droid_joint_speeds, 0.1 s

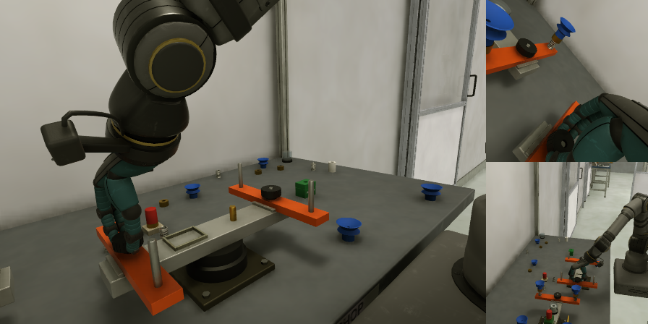R joints -70 10 -18 116 -41 34 78, 368 308 97, -2 1 -100, 99 11 -2, 23, tips 13 22 104, 18 57 105, 3 58 105. Torso joints 519. Base. Camera 58 380 247, 76 -61 -23, -63 -77 -6

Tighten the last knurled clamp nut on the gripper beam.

[-0.17, 0.78, -0.21, -1.05, 0.84, 1.41, 1.07, 0.90, 0.000, 0.000, 0.000, 0.000, 0.000, 0.000, 0.000, 0.000, 0.000, 0.003, 0.000, 0.000, 0.00]
